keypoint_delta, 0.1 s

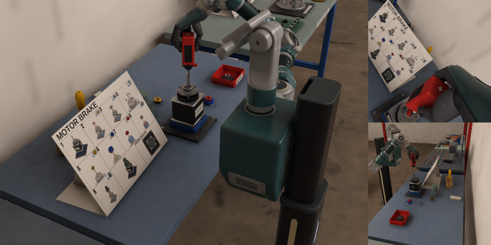R 0 692 1440, -1 100 -3, -100 -1 -3, 35, tips 18 20 125, 24 70 126, 6 70 125, -10 43 56, -22 41 51. Base. Camera 1803, -1 57 82, 100 2 0

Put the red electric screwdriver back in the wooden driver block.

R500496500485500499514500500t502544481i497476492m499478490r500500500l501499501 B500500500
